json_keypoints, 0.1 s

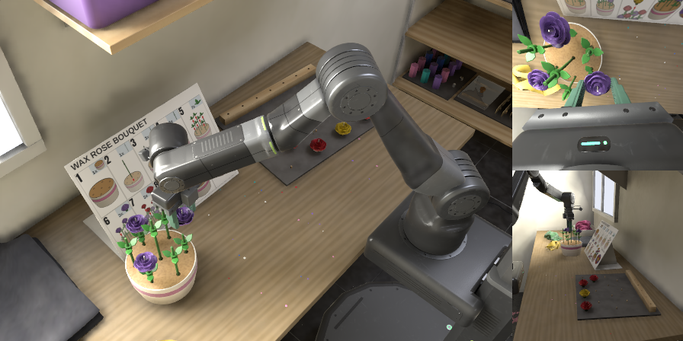R 475 443 1042, -1 -1 -100, 15 -99 0, 48. Base. Camera -121 824 1988, 45 -47 -76, -72 -69 0
{"arm": {"points": [475.4, 444.1, 1161.9, 469.6, 476.9, 1041.7, 480.0, 409.9, 1042.0]}, "base": [0.0, 0.0, 0.000]}

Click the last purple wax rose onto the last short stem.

{"arm": {"points": [472.5, 462.5, 1165.7, 467.7, 493.0, 1045.6, 477.5, 431.9, 1045.7]}, "base": [0.1, 0.0, 0.000]}
